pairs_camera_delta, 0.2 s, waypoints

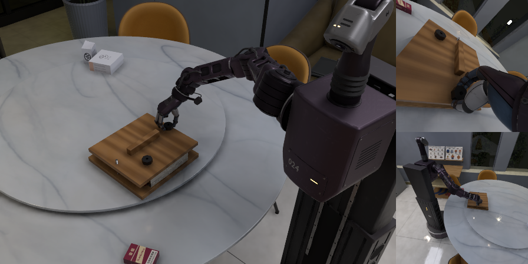R -109 -23 1502, -2 78 63, -92 23 -31, 27, tips 13 18 104, 20 58 105, 5 58 105, -9 34 54, -18 33 49. Base. Camera 1020, 2 -77 -63

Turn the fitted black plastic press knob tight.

position x=+0 y=-1 z=+0 rotation rx=+0.3 ry=+7.4 rz=+6.0 grip=-16 thumb thumb_x=+5 thumb_y=+40 thumb_z=-19 index index_x=-3 index_y=-20 index_z=-8 middle middle_x=-1 middle_y=-19 middle_z=-9 ring ring_x=+0 ring_y=+0 ring_z=-2 little little_x=+1 little_y=+1 little_z=-2 | base forward=+0 left=+0 turn_left=+0.0
